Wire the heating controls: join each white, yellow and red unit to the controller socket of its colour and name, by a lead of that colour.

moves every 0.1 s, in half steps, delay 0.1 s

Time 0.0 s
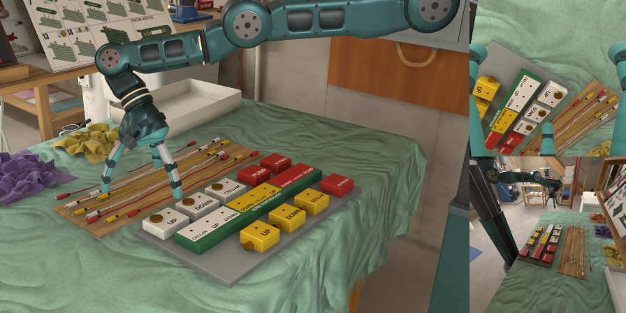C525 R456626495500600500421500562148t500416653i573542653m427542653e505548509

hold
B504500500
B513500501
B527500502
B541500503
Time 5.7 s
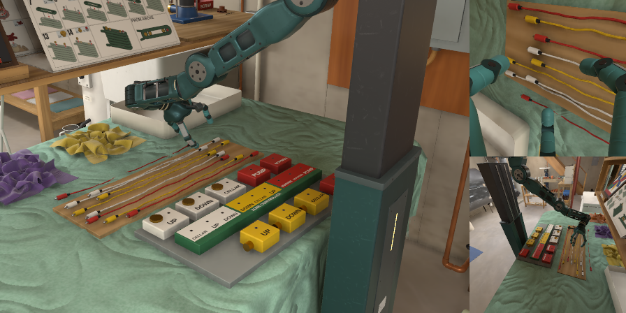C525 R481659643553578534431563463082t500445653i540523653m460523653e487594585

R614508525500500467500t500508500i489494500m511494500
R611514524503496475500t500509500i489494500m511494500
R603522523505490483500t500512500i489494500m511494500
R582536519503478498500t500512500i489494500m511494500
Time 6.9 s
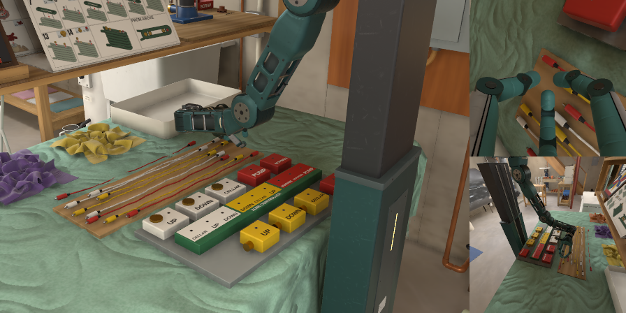C525 R508668650555571545446571455013t500481651i511506650m489506650e513615575

R500514500t500510497i491495495m509495495e502516499
R500524500t500514494i485491489m515491489e503528498
R500524500t500498502i506503503m494503503e503528498
Rt500494504
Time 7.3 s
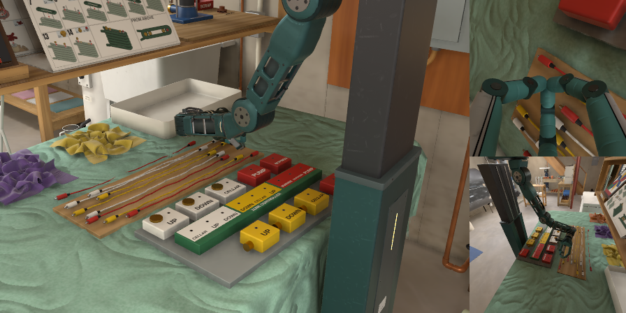C525 R508672650555571545446571455000t500491648i506504648m494504648e514619575

Ri508505504m492505504
hold
hold
hold
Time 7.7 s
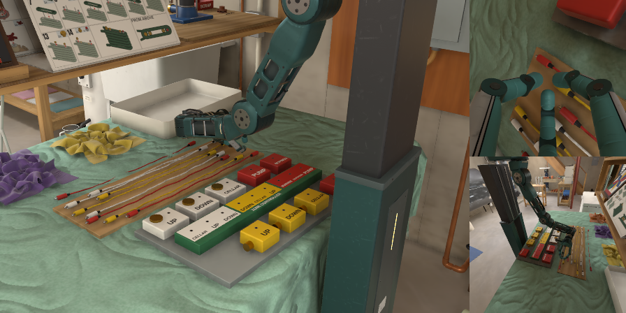C525 R509672650555571545446571455016t500484652i514508652m486508652e514619575

R517520515
R532538528
R536544530
R530538525500502500500
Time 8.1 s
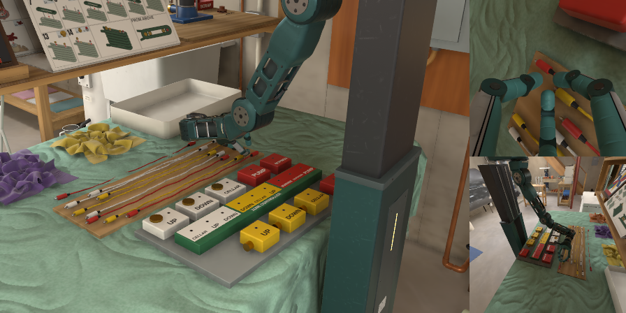C525 R514679654555571545446571455016t500484652i514508652m486508652e513618579

R521530519
R514524514
R508514507
hold
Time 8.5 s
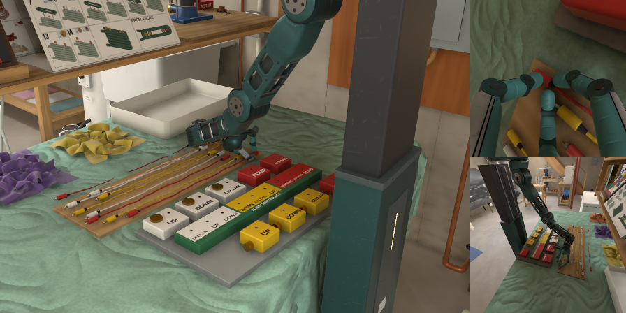C525 R517682657555570545445571456015t500484652i514508652m486508652e510614585

hold
R502506499498500501500
Ri501500501m499501501
hold
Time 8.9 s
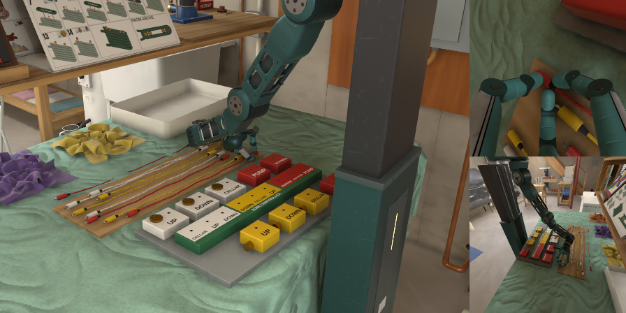C525 R517682657555571545445571456015t500484652i513508652m486508652e511614585

hold
Rt500493500i489494497m511494497
Ri482489488m518489488
Ri484490489m517490489
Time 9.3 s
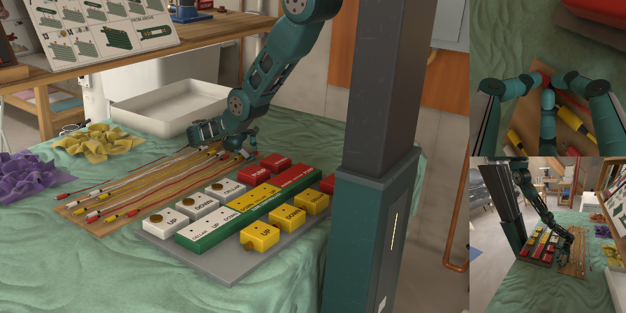C525 R517683657555571544445571455011t500478652i509505650m491505650e511614585

Ri487494491m512494491
Rt500499500i488494492m511495493
Ri488494493m511495493
Ri488495493m511495493
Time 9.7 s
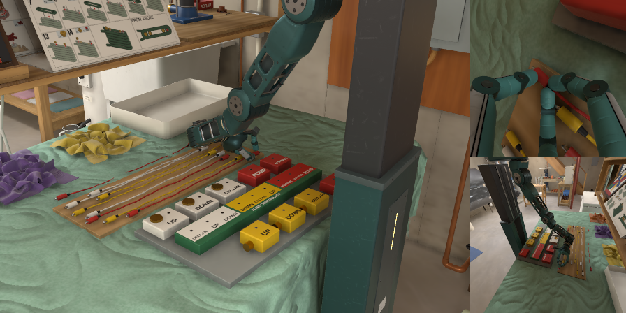C525 R517683657555571544445571455012t500477653i509505650m491505650e511614585

hold
hold
R498478501497506505500
R496456501494514512500
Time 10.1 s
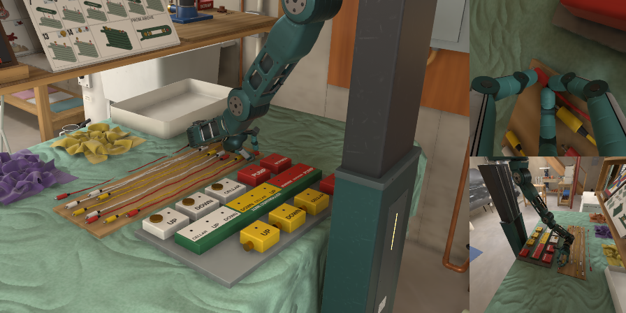C525 R517682657555572543444570456013t500477653i509505650m491505650e512615584

R494446499489522521500
R494448499485528527500
R492452499485532530500
R489460499485534530500
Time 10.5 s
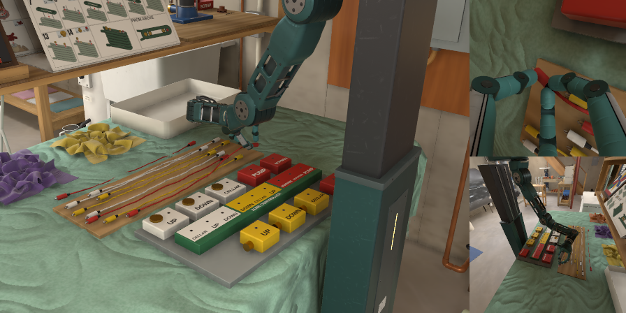C525 R515672656547584527425554463013t500477653i509505650m491505650e515616584

R489470499484534528500
R489476499484530525500
R492486499491518517500
hold
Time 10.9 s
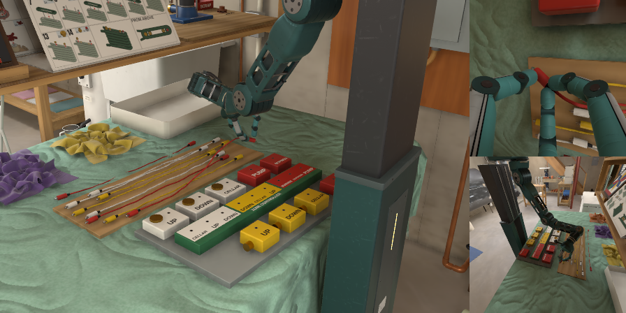C525 R513667655534593510410535475013t500477653i509505650m491505650e514612591

R502500499498502501500
hold
R500500500
hold
hold
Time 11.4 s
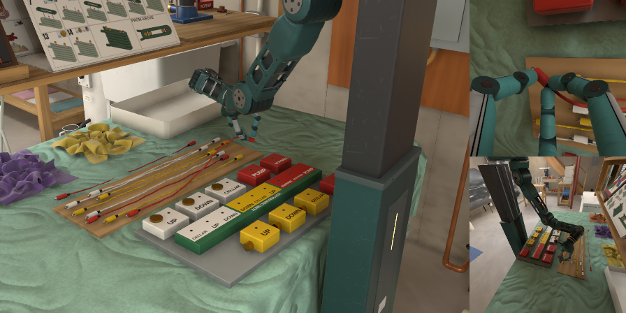C525 R513667655534594509410535475013t500477653i509505650m491505650e514612591

hold
R500490500e500492500
R500476500e500476500
R500464500e500464500
R500464500e500462500
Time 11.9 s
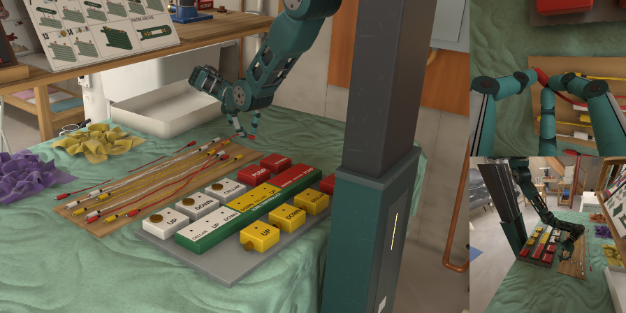C525 R513662655534594509410535475013t500477653i509505650m491505650e514608591

R500476500e500474500
hold
hold
hold
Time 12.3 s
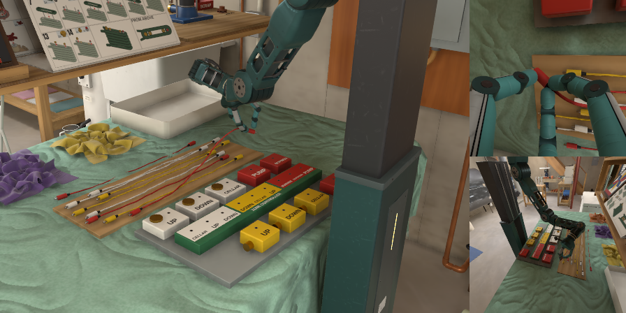C525 R513660655534594509410535475013t500477653i509505650m491505650e514605591

hold
hold
R508492481508504514500
R519484462514506530500
R528482445514504540500
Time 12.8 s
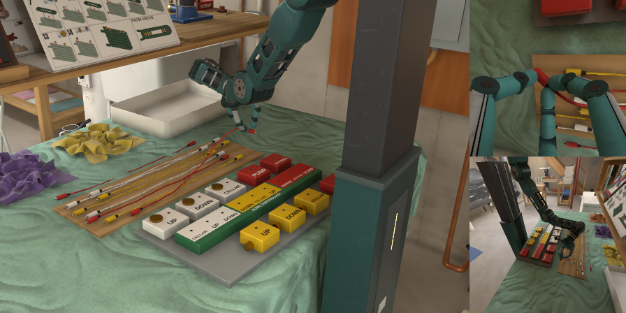C525 R513659653528595512407530478013t500477653i509505650m491505650e519610585

R532482437514502543500
R537482425512498547500
R541480414508494549500
R545480403501494550500
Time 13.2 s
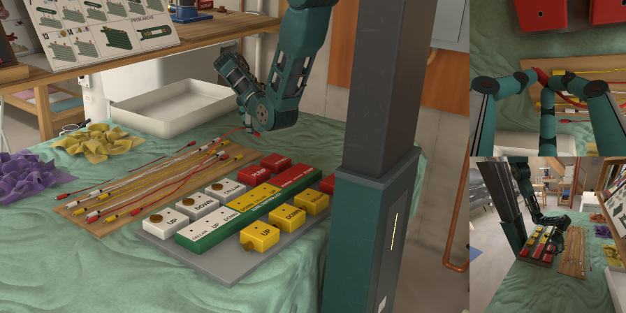C525 R520655637492597521402497479013t500477653i509505650m491505650e535619565

R549482395496498547500
R552488392490504546500
R550494392486508544500
R545504398482514542500
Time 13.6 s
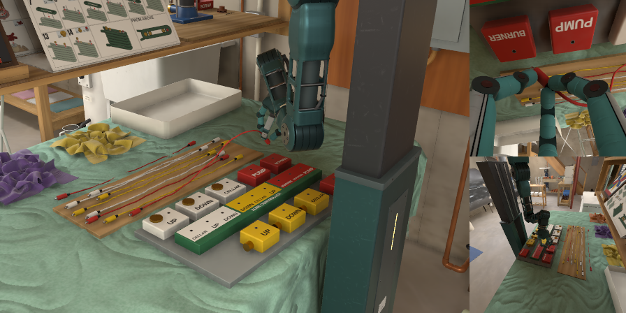C525 R530652614460590517409463482013t500477653i509505650m491505650e543621541

R539514411478522540500
R532528431475526540500
R524540450474526538500
R516550469479526537500
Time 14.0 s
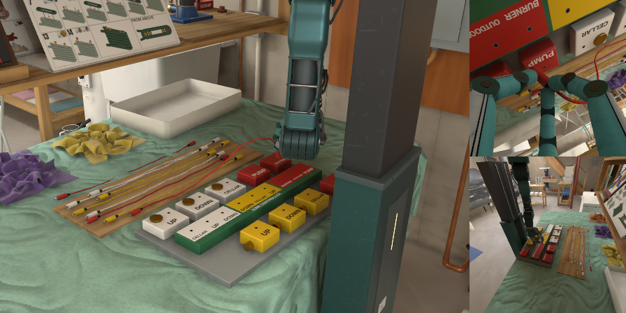C525 R536657598438577512422437504013t500477653i509505650m491505650e536619533

R509552483482524532500
R504534492488514520500
R503512498
hold
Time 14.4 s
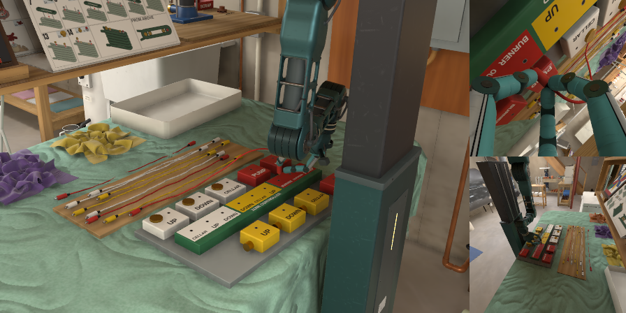C525 R537664596427567513435426518013t500477653i509505650m491505650e533619536

hold
hold
hold
hold
R502508499
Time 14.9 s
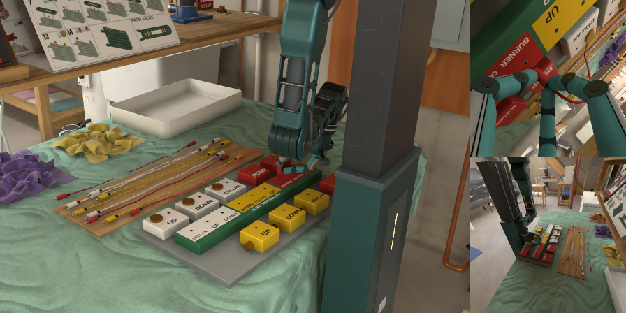C525 R537664596428568513435427518013t500477653i509505650m491505650e533619536

R502518499
R498518501
R495514504
R495512504
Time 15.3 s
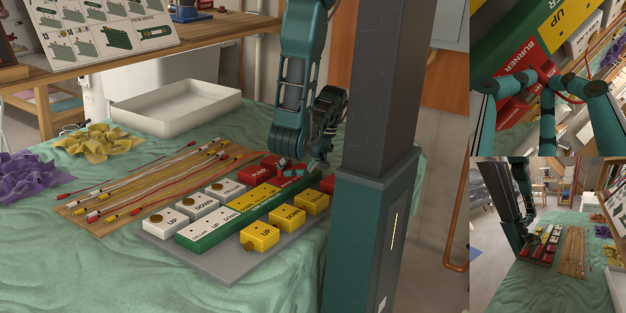C525 R537666596428568513435427518013t500477653i509505650m491505650e533619535

R497512502
R497516500
R499520498
R499522498
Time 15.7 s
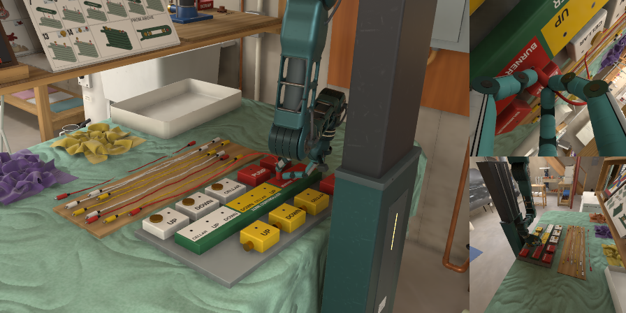C525 R536669597427567513435426518013t500477653i509505649m491505649e533619535

R497522500
R497522500499502498500
R497514500
hold
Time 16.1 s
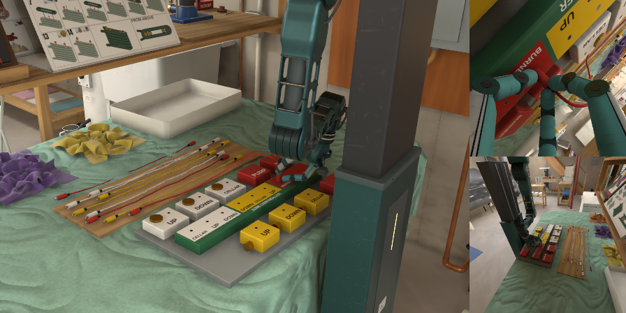C525 R536670597427567514435426517013t500477653i509505649m491505649e533619535

hold
hold
R500504500
R500494500
R500494500
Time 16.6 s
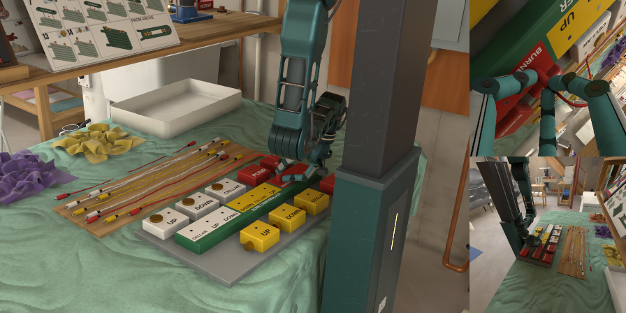C525 R537670596427567514435426518013t500477653i509505649m491505649e533619535

hold
hold
R500500500t500502500i503501502m497502502
R500504500t500501500i504502503m496503503
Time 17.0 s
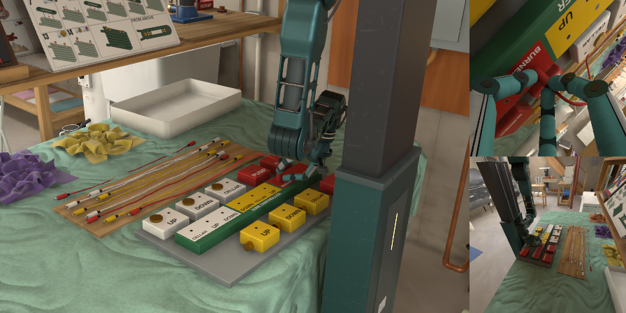C525 R536669596428568514435427518013t500477653i508505649m491505649e533619535

Rt500505498i499500500m500500501
R503498500t500504500i506504502m495503502
R521474501504498499500i507504501m495503501
R543444506510498497500i507504502
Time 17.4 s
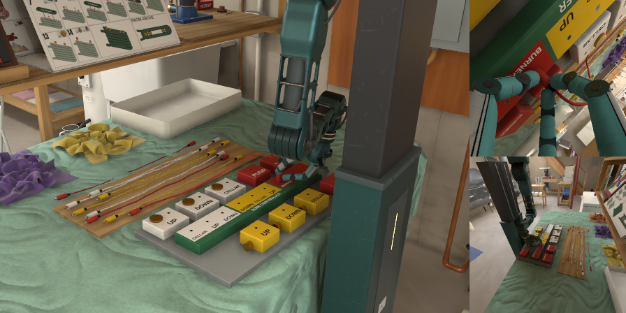C525 R538668596428568514434426517017t500481652i514508652m486508652e533619536

R553414519525494493500i503502501m498501501
R550400531538488490500i500500501
R538398541547484486500i499499500
R522404547552484482500
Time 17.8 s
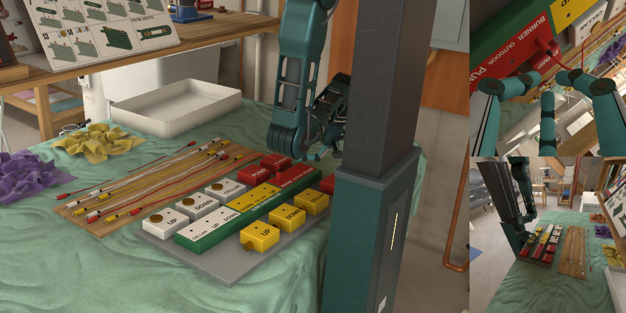C525 R548651601431568524430429499021t500482652i517510653m484509653e534620541

R504408550554484481500
R494416548550484483500
R494446531533488490500
hold
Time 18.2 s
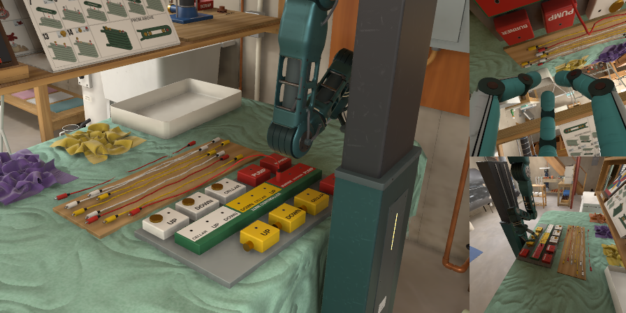C525 R549633611436566540423445468021t500482653i516509653m484509653e534620541

hold
hold
R479496493499516518500t500502500i498499500m502499500
R459492487496530537500t500504499i495497498m506497498
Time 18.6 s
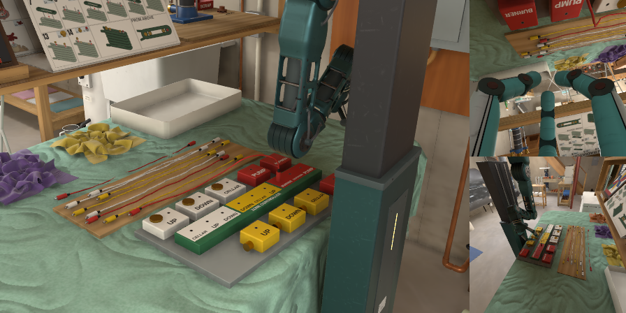C525 R549632612436565541423445466020t500482653i516509653m484509653e533620540

R445494482493534546500t500502500i498499500m502499500
R441498483489530547500
R438502486484528548500
R436506487480526549500
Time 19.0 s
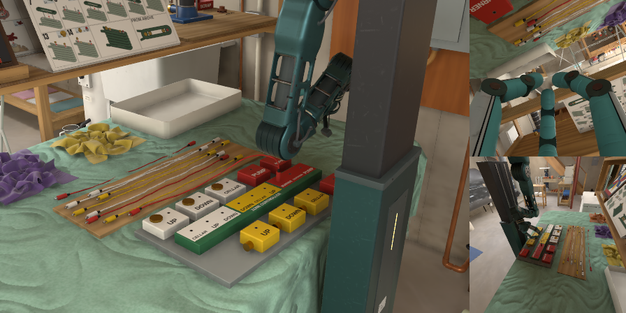C525 R537630609429545554440421487015t500484652i514508653m487508653e524617532

R433508487477522549500
R433508487475520545500
R433510487472516545500
R432512485468514546500
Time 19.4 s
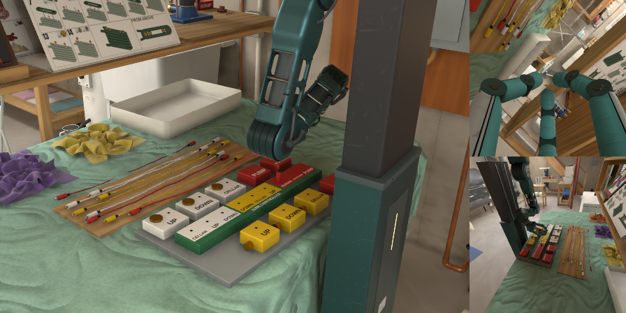C525 R523632607426530560469405509015t500484652i514508653m486508653e522614522

R433514487464510544500
R433514487461506541500
R433518487457504536500
R433520487455500533500
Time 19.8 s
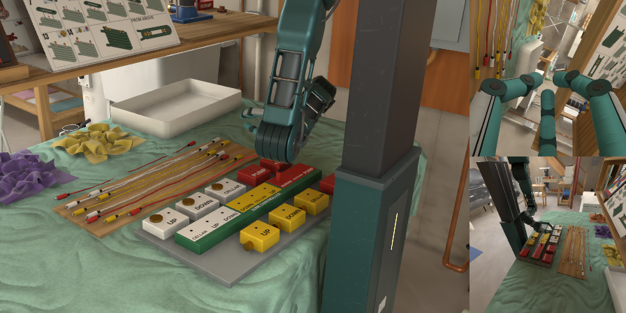C525 R508634604422522558501407536015t500484652i514508653m486508653e528613516

R434522488452498530500
R434524488449496525500
R435526485446494519500
R434526484444494516500
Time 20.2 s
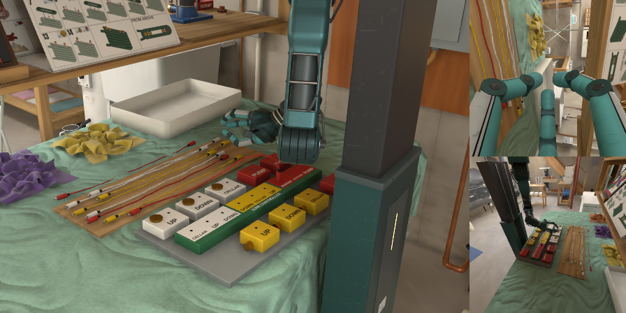C525 R494639600416524549517426566015t500484652i514508653m486508653e540615519

R434526481443494512500
R433526479444494506500
R436526477443496499500
R436524474443496496500
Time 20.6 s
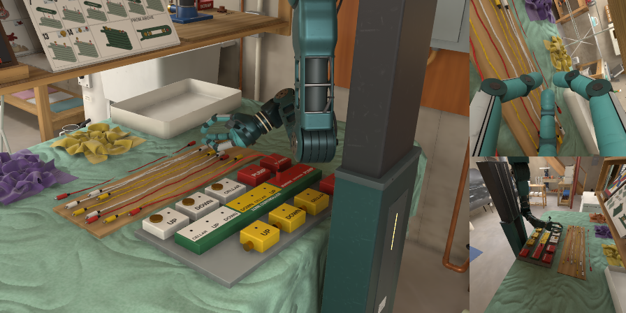C525 R480645596413535534519460590015t500484652i514508653m486508653e547618528

R438524473444496493500
R439524472443496489500
R442524472445496485500
R443524473445496482500
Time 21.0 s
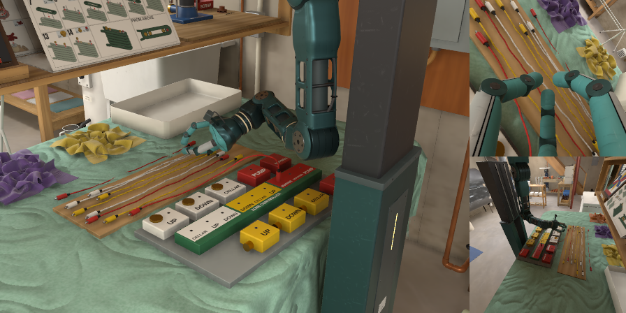C525 R467651589415551514515498599015t500484652i514508653m486508653e547620540

R447524475447496481500
R450524476447496478500
R453522476449494474500
R454522478450494473500
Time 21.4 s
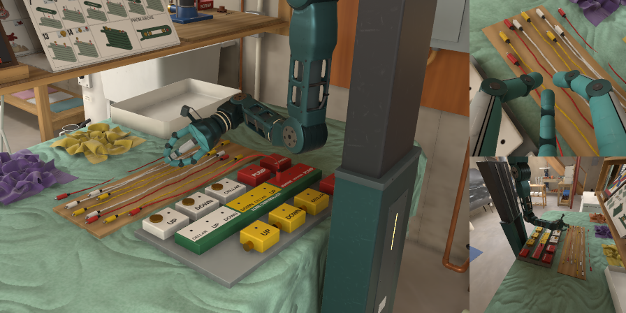C525 R456656583423563490515533593015t500484652i514508653m486508653e540621553

R459524481451496470500
R464526483452498469500
R469528486456498466500
R473530488456500464500
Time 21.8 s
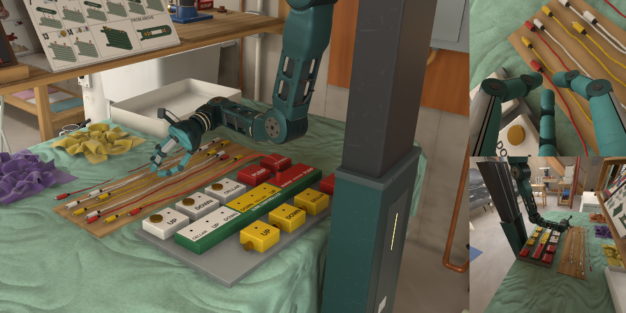C525 R448662578439570464523560577015t500484652i514508653m486508653e529619565

R478530492459502461500
R484528492465504462500
R492518496477502475500
R499508498
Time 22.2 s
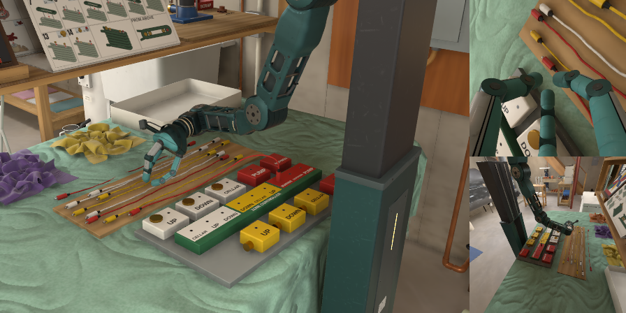C525 R445668576457571444541570558015t500484652i514508653m486508653e519614574

hold
hold
hold
R500510500e502510499
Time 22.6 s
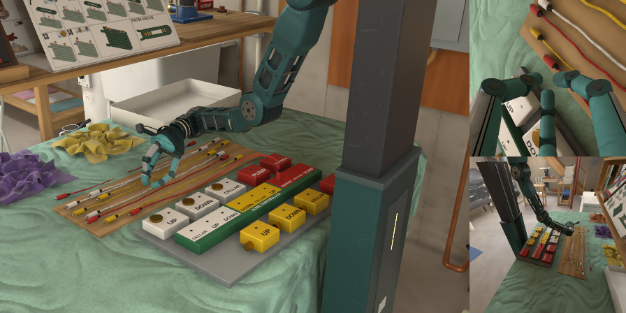C525 R445668576458571443542571557015t500484652i514508653m486508653e518614575

R500522500e502522499
R500528500e502530499
R500520500e502522499
hold
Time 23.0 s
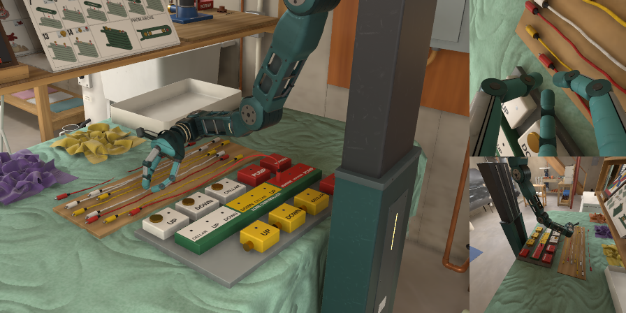C525 R445673576458571443542570557015t500484652i514508653m486508653e519619575

hold
hold
hold
R486516486500498500500
R475532471500496500500
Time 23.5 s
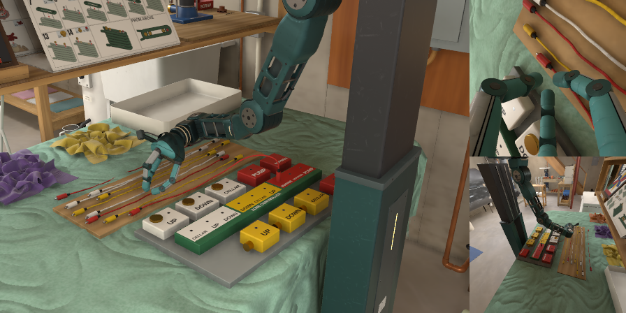C525 R445673576458571443542570557015t500484652i514508653m486508653e518618575

R473540465500494500500
R476536470
R481530476500498500500
R489524483
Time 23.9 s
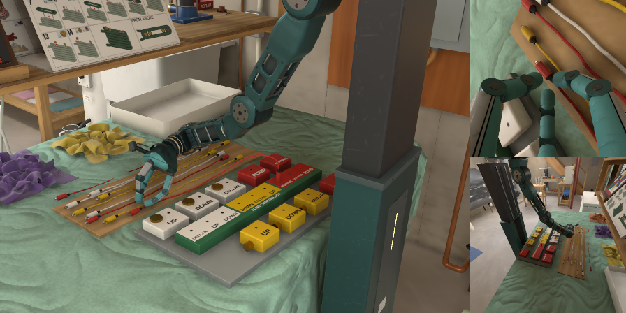C525 R439681569460571442540571558015t500484652i514508653m486508653e510615577

R495514491
hold
Ri503502501
hold
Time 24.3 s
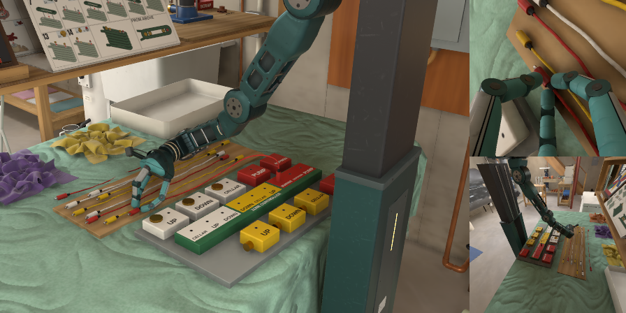C525 R438682568459571442540571559014t500484652i512507651m486508653e508613578

Rt500497500i501501502m498501500
Rt500493500i482490488
Rt500493500m517490490
Ri483490488m519489489
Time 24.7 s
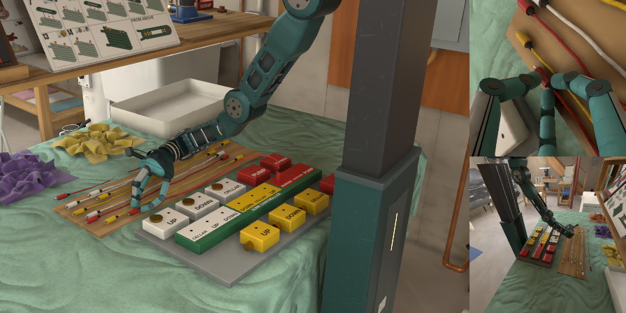C525 R438683568460571442540571559011t500480652i506503648m487507651e508613578

Ri483490486
Rm515491491
hold
hold
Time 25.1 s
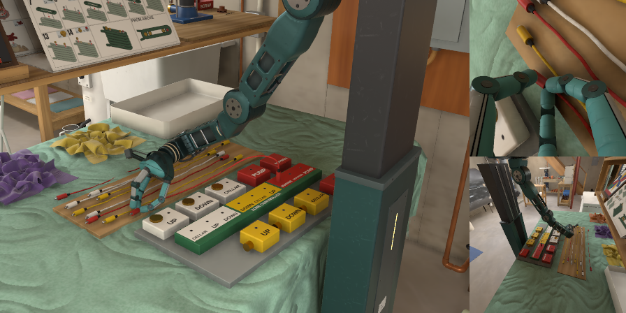C525 R438683567460571442540571559011t500477653i505503648m490506650e508613578

hold
Ri482489485m514492492
Ri482489485
hold
hold
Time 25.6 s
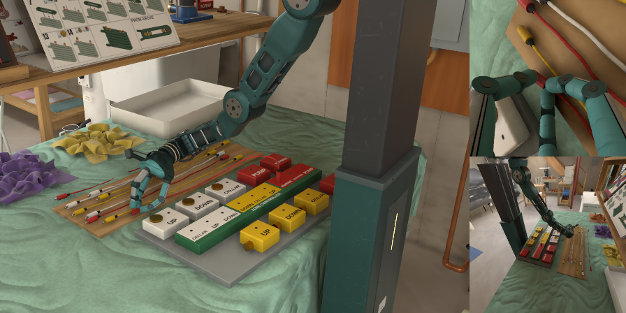C525 R438683567460571442540571558011t500477653i505503648m490506650e508613578

R501480504500502500500
R503456510500504500500
R509436524500510500500
R513430538500514500500
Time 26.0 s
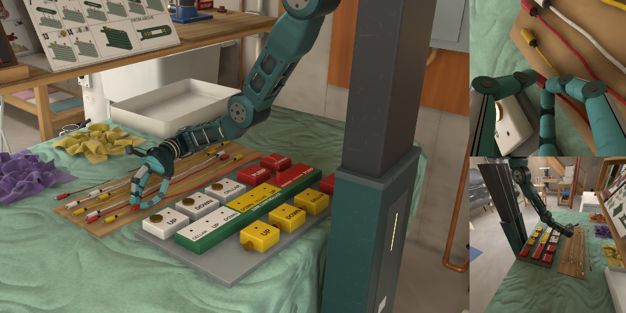C525 R439676570458571443542570557011t500477653i505503648m490506650e515618574

R518438555500516500500
R517454560498516501500
R512476541498510501500
R504492518
